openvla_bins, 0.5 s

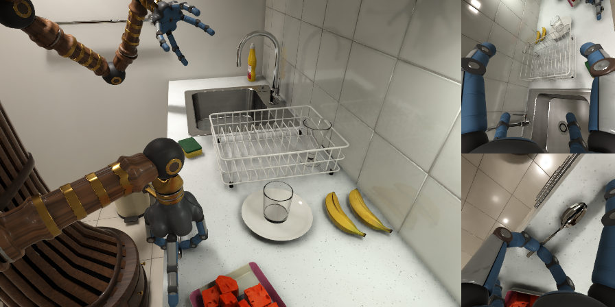R -130 242 700, 1 83 56, 100 -4 5, 1, tips 0 -10 162, 141 0 162, 0 10 162, -142 0 161. L -152 -425 1011, 68 72 -17, -67 50 -56, 195, tips 0 110 179, 110 0 179, 0 -110 179, -110 0 179. Camera 593, -1 -83 -56

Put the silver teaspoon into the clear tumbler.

128 115 119 124 128 127 0 128 128 128 128 128 128 128 128 128 131 128 131 128 128 128 128 128 128 255 128 128 128 128 128 128 128 128 128 128 128 128
